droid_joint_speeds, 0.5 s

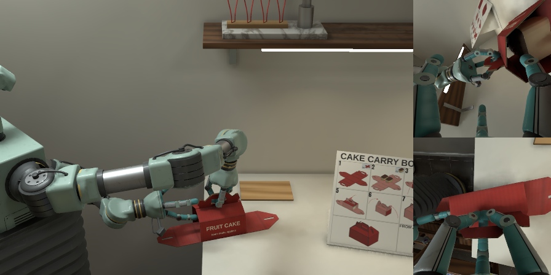R joints 103 43 -117 70 -90 91 -115, 572 -327 101, -7 18 -98, 32 -93 -19, 0, tips 0 -9 146, 6 -2 144, -5 6 146. L joints 47 -11 -90 89 -24 -76 104, 492 -286 136, 84 -53 10, 11 -1 -99, 142, tips 0 82 146, 71 -41 146, -72 -41 146. Torso joints 378. Base. Camera -426 -1299 1102, 61 63 -48, 71 -70 0

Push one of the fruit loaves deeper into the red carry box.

[0.00, 0.00, 0.00, 0.00, 0.00, 0.00, 0.00, 0.82, 0.000, 0.001, 0.000, -0.002, 0.000, -0.001, 0.001, 0.000, -0.002, 0.06, -0.17, 0.05, -0.43, -0.13, 0.10, 0.12, 0.00, 0.000, 0.000, 0.000, 0.000, 0.000, 0.000, 0.000, 0.000, 0.000, 0.000, 0.000, 0.000, 0.000]
